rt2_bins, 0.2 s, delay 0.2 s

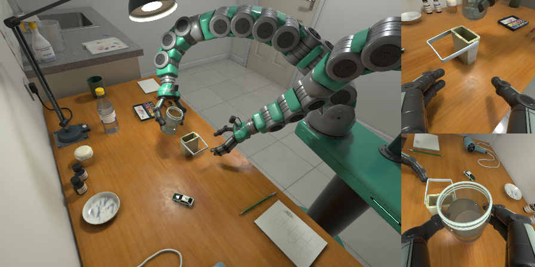R 681 -406 891, 16 74 -66, 95 7 30, 60, tips 0 -42 145, 12 34 146, -12 36 147. L 519 -316 810, 70 -35 -62, -45 -89 -1, 85, tips 0 52 146, 12 -51 147, -12 -51 147. Camera 825 223 1415, -29 -68 -67, -93 36 4

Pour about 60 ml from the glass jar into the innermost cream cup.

0 127 135 128 115 110 143 163 128 128 128 128 128 128 128 128 128 135 120 123 123 123 144 82 128 128 128 128 128 128 128 128 128
